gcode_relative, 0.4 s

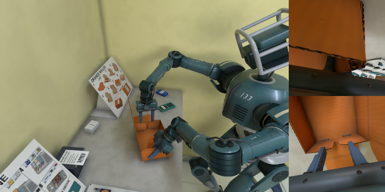R 514 -145 76, 1 5 -100, 100 10 2, 53. L 522 69 35, 63 8 -77, -10 99 2, 9. Base. Camera 599 656 742, -8 -84 -53, -99 10 -2

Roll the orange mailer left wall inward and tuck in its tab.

T1 G91 G1 X0.0 Y0.0 Z0.0 A0.0 B0.0 C0.0 S54.3
T2 G91 G1 X0.1 Y-0.5 Z-9.8 A0.0 B0.0 C0.0 S6.0
